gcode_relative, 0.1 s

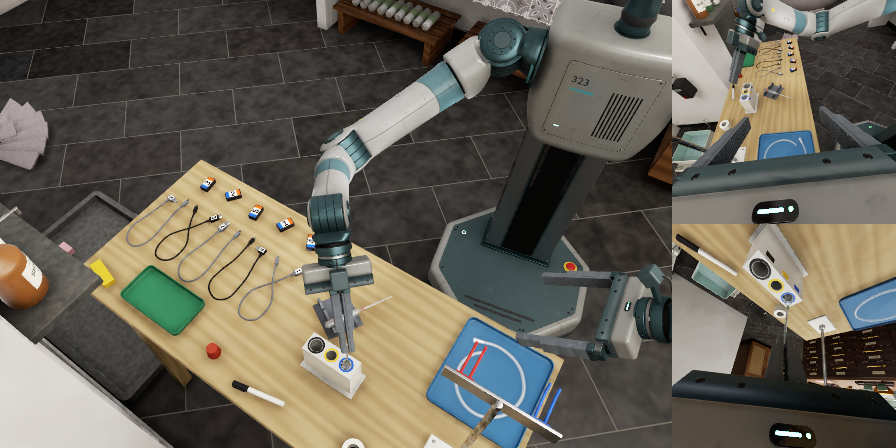R 790 -317 205, 58 39 -71, -56 83 0, 3. L 632 -16 310, -9 -79 -61, -99 13 -1, 128. Camera 1141 -159 1133, -53 -26 -81, -41 91 -2

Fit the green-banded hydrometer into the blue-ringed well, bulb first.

T1 G91 G1 X-0.4 Y0.0 Z-3.4 A0.0 B0.0 C0.0 S0.2
